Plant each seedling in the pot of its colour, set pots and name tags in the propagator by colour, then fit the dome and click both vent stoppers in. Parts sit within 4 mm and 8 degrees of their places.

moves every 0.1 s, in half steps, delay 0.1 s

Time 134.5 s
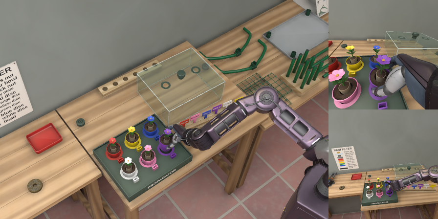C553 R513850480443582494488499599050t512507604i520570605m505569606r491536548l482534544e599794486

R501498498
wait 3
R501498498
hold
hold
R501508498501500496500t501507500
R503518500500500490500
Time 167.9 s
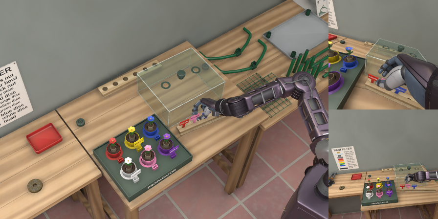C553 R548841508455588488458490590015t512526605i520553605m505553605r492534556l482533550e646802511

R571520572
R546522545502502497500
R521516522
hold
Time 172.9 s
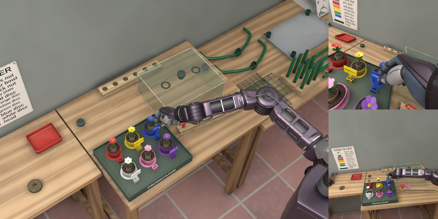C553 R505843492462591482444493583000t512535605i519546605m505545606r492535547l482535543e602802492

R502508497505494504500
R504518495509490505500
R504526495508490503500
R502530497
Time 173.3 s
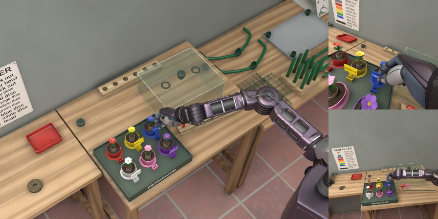C553 R505845492461590483441489580000t512535605i519546605m505545606r492535547l482535543e603804494

R500528497
R501524496
R501514496
hold
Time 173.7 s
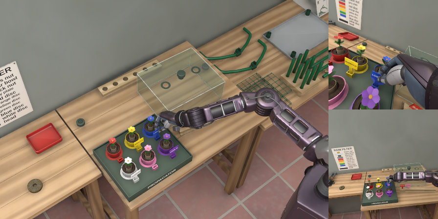C553 R505851492461590483440489579000t512535605i519546605m505545606r492535547l482535543e603807494

R501502498
hold
hold
Rt500505498i500498499m500497498
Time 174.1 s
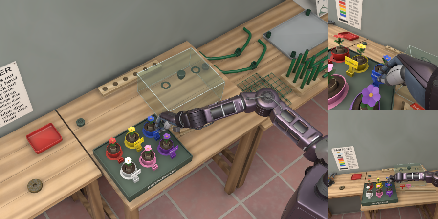C553 R505851492460590483440488579000t512535605i520546605m505545606r492535547l482535543e603807494

Rt499500500i500499500m500499500
Rt500498500i500502500m500502500
Rt500496500i500504500m500505500
Rt500491500i500509500m500509500r500500501l500500501
Rm500507500r500499505l501498502
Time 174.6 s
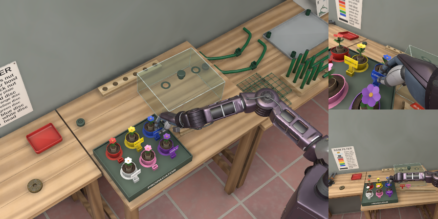C553 R505851492461590483440489579006t512531605i520550605m505550606r492535547l482535543e603807494

Rt500494500i500503500m500504500r500499504l500498504
Rl500499503
Rt501500500r500500502l500500502
Rl500500501
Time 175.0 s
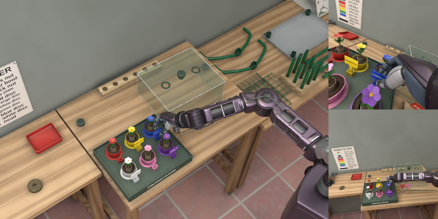C553 R505851492461590483440489579016t512525605i520553605m505554606r492534552l482533547e603807494

R506486499l500500501
R513468503r500500502l500500501
R522450507l500500501
R529442512499502502500r500500503l501500503
R547452524498506503500
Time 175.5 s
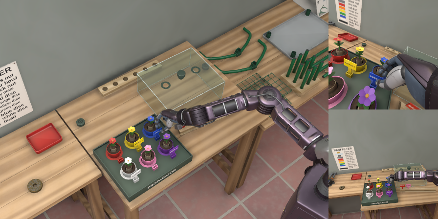C553 R508845493460590483440488580015t513525605i520553605m505554606r492534554l482533548e607803496

R578470543495512506500
R608492560491516511500
R629508572492518514500
R631522573491520515500
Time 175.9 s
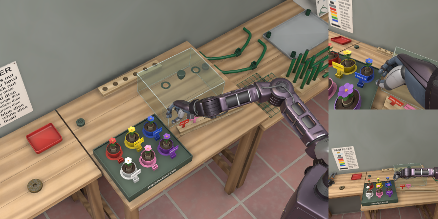C553 R524840502454587483448489585015t513525605i520553605m505554606r492534556l483533550e626802507

R626526569490520513500e634524536
R604528558491516511500
R575528540495510506500
R544524521498506503500
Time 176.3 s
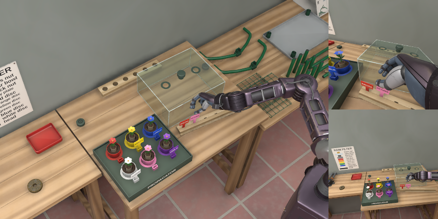C553 R545845515445582485459489591015t513525605i520553605m505554606r492534556l483533550e648807512

R517514508
hold
hold
hold
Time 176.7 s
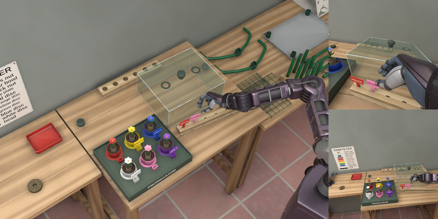C553 R549847517444581485461490591015t513525605i520553605m505554606r492534556l483533550e650808512

R495524496
R491546495
R481560493
R476552492
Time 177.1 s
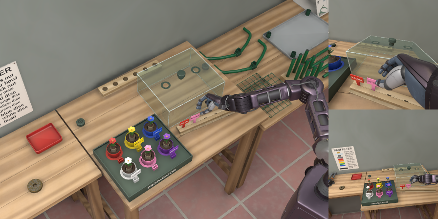C553 R548853517444581485461490591015t513525605i520553605m505554606r492534556l483533550e648812512

R481532493
hold
R500500497
hold
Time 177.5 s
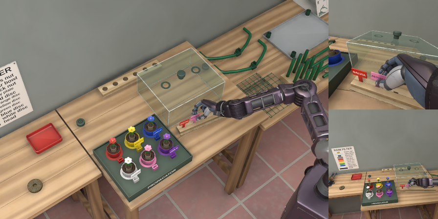C553 R545859516444581485461490591015t513525605i520553605m505554606r492534556l483533550e645814512

hold
Rt500506499i500496500m500494499
hold
Rt500506500i500495500m500495500
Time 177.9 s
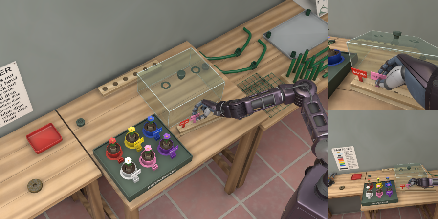C553 R545859516444581485461490591008t513529604i520551605m505550605r492534556l483533550e645814512

Rt500504500i500495500m500496500
Rt500503500i500495500m500496500
Rt500505500i500495500m500495500
R500488497i500495500m500495500
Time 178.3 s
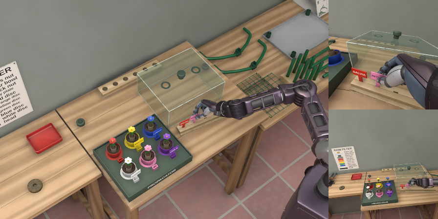C553 R545859516444581485461490591000t513533605i520546606m505545605r492534556l483533550e645814512

R500470497t500504498i500498499m500499499l500500499
R498446496t501509496i499497498m500498498r500500497l500500498
R496430492i498497497m500498497
R483412477500498500500t501512496i499496498m500494498l500500498e488452496
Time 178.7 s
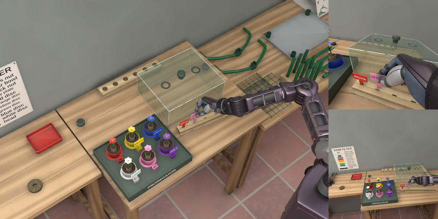C553 R545850516444581485461490591000t513533604i520544606m505545605r492534554l482533549e645810512

R465396450500496500500r499500498l501500498
R446390426502494501500r499500498
R434396406502492501500t501510497r500500498l500500498
R425404394502490501500
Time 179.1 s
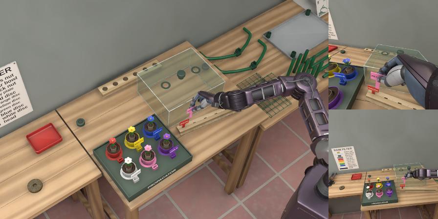C553 R536831504444581483458489590000t513534604i520544606m506544606r492534551l483533547e636800509

R422414389502490501500r500500498l500500498
R418422384503490502500e402444447
R415430381503490502500
R415450381503490502500m499494497r500501498l500501498
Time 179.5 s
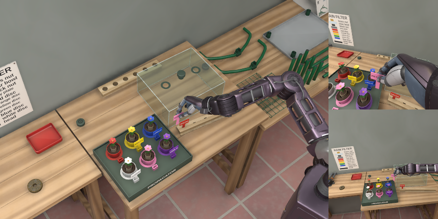C553 R520815482444581481452488587000t513534605i520544606m506544606r492534550l482533545e617789499

R416478382502490501500
R424522393502492501500
R439570412502494501500
R458612440502496501500t502511497r500501499l500501499
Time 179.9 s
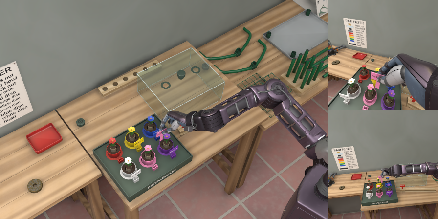C553 R506818462446581479447487584000t513534605i520544606m505544606r492535548l482534543e600790487

R477630467
R492622484
R499594494
R501556496
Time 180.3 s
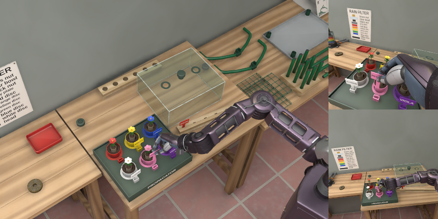C553 R503840458445581478447486583000t513534605i520544606m505544606r492536547l482535542e595802485

R501526498
R501506498
hold
hold
hold
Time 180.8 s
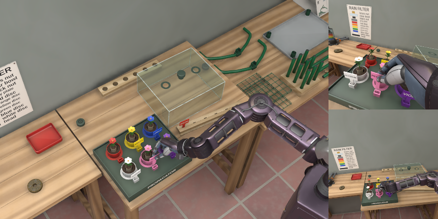C553 R503844458445581478447486583000t513534605i520544606m505544606r492536547l482535542e595804486

R503506500500492500500
R503516500501488498500
R504526501501488498500
R501528498
R501528498
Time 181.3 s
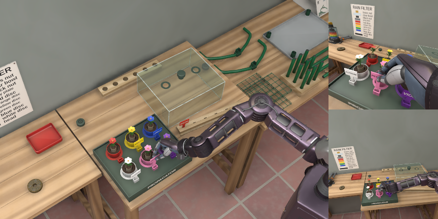C553 R503847458447581475441486580000t514534605i520545606m505544606r492536547l482535542e596806487

R501526496
R500520497
Rt498510496
hold
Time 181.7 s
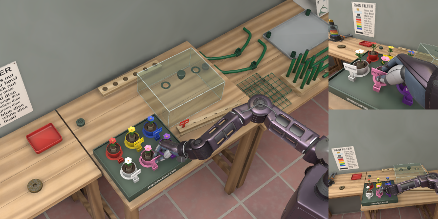C553 R503851458448581475441486580000t515535605i520545606m505543605r492536547l482535542e596808487

Rt498507497i499495498m500497498l500500501
Rr500500501
R500498497
Ri499496499l501499501
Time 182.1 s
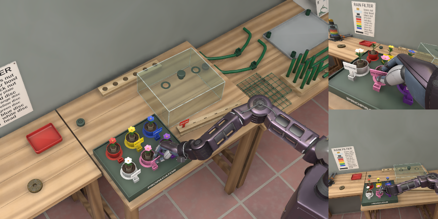C553 R503851458447581475441486580000t514534605i521544605m506543605r492536548l481535543e596808487

R501492496
R501486496
hold
hold
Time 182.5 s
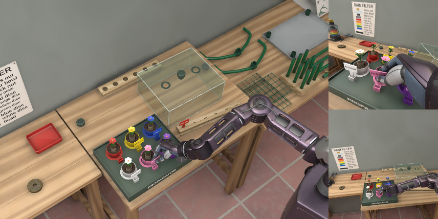C553 R503850458447581475441486580000t514534605i521544606m506543605r492536548l482534544e596807487

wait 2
R501498498497502500500
R501498498496502499500
R501498498494502498500
R500498497494502498500
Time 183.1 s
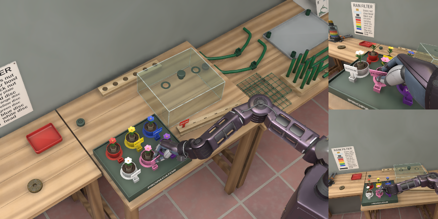C553 R503849458447581474442488580000t514534605i521544606m506543605r492536548l482534544e596807487

R500498497494504498500t497508497m499498499r500500501l500500501
R500500497494504498500
R501500496494504498500
R501498498493502499500
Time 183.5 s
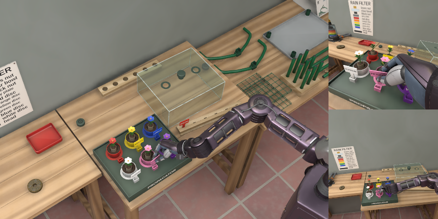C553 R503849457448581472443492582000t513534605i521544606m505544605r492536549l482534545e596808487

R501498498493502499500
R501498498493502499500
R501498496494504498500
R500498497494504498500
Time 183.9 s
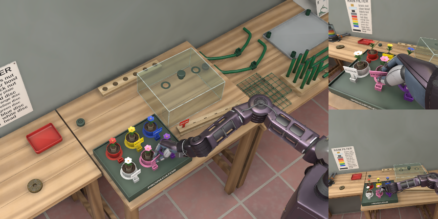C553 R503849457448580469445497583000t512534604i521544606m505544605r492536549l482534545e596808487

R500500497494504498500
R501500498494502498500
R501498498494502498500t500507498m500496499
R501498498
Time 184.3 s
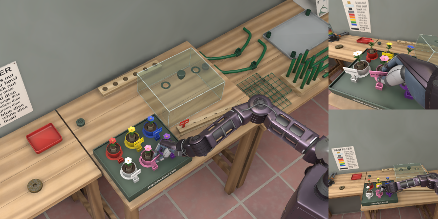C553 R503849457449579467447501585000t512534604i521544606m505544605r492536549l482534545e596808487

R500498497496502499500
hold
hold
hold
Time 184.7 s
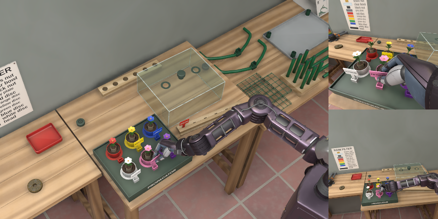C553 R503849457449579465447504585000t513534605i521544606m505544606r492536549l482534545e596808487

hold
hold
R502500497
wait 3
R502500497500508497500
R505502496498514496500
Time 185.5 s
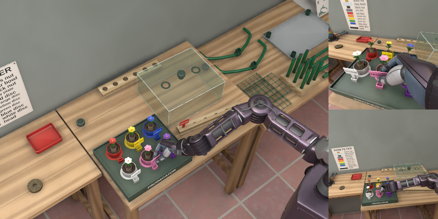C553 R503850457449579466449504586000t513534605i521544606m505544606r492536549l482534545e596808487

R504502495498512496500
R502502497
R501504498
R501506498t501508497i498496498
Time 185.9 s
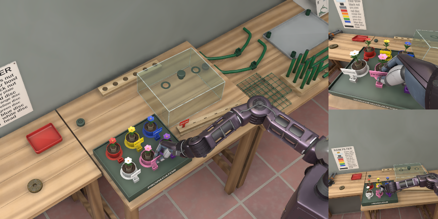C553 R504850457448579468453506588000t513534605i521544606m505544606r492536549l482534545e595808486

R501508498
R500508497
hold
hold
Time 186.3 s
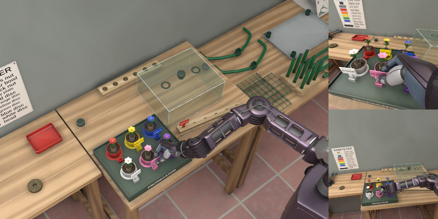C553 R504852457448579468453506588000t513534605i520544605m505544606r492536549l482534545e595809486

hold
R501500498
R501502498500500497500
R500504497501498496500
R500506497
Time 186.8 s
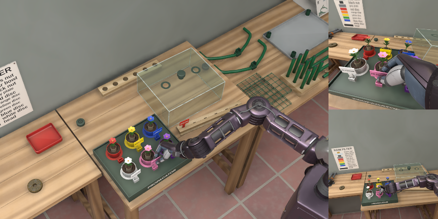C553 R504852457450580468453506588000t513534605i520544605m505544606r492536549l482534545e595809486

R500506497501498498500
R498506499501498498500t500507498m500496497
R498504499500498497500
R500504497500498497500
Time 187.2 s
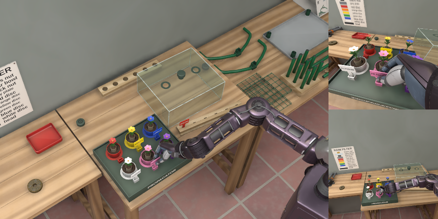C553 R503854457452581467452506587000t513534605i520544605m505544605r492536549l482534545e594810485

R500502497500498497500
R500502497502498497500
R500504497502498497500
R501504498501498498500
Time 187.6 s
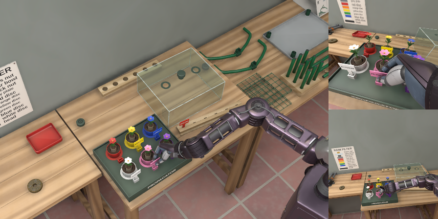C553 R503854457454582467451507587000t513534605i520544605m505544605r492536549l482534545e594810485

R501502498
hold
hold
Rt500506498i500498499m500497499
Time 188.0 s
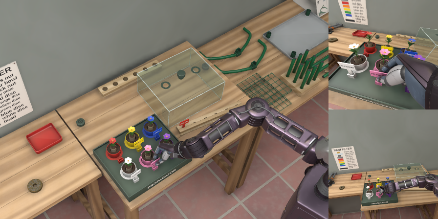C553 R503855457454582467450507587000t513534605i520544605m505544605r492536549l482534545e594810485

Rt500502500i500499500m500499500
Rt500499500i500501500m500501500
Rt500497500i500503500m500503500
Rt500495500i500505500m500505500
